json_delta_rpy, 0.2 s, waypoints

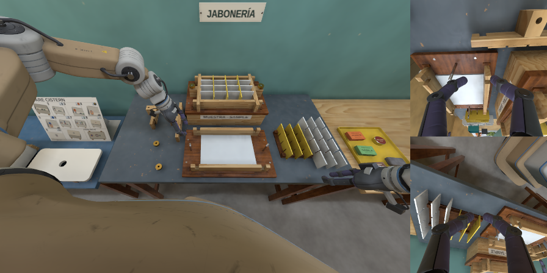R 330 -363 132, 28 19 -94, -58 82 0, 16, tips 0 -16 146, 0 16 147. L 415 201 110, 9 -36 -93, 97 26 -1, 43, tips 0 30 146, 0 -29 146. Base. Head 15 57. Camera 84 17 604, 52 14 -84, 26 -97 0

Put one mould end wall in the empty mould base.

{"right": {"position": {"x": 0.2, "y": -0.1, "z": 0.0}, "grip": 0.12, "thumb": {"thumb_x": 0.0, "thumb_y": 0.1, "thumb_z": 0.1}, "index": {"index_x": 0.0, "index_y": -0.4, "index_z": 0.1}}, "left": {"position": {"x": 31.4, "y": 41.7, "z": -11.3}, "rotation": {"roll": 0.2, "pitch": -0.2, "yaw": 0.1}, "thumb": {"thumb_x": 0.0, "thumb_y": 0.1, "thumb_z": 0.0}, "index": {"index_x": 0.0, "index_y": 0.1, "index_z": -0.1}}}
